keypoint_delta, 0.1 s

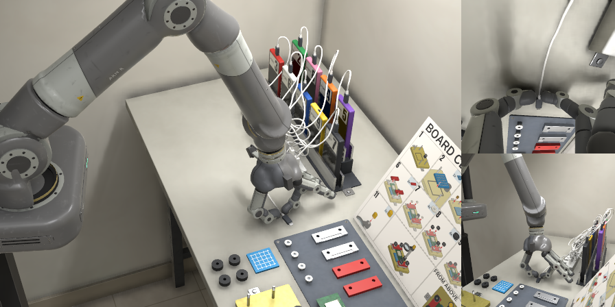R 125 1247 1170, 16 99 -7, 86 -10 51, 7, tips 0 -15 157, 30 124 158, 0 14 160, -30 124 157. Base. Camera 1251, 0 67 74, 100 -1 0

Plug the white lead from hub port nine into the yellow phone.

R500502500506500504495501498t500503501i500500500m500495500r500500500 B500500500
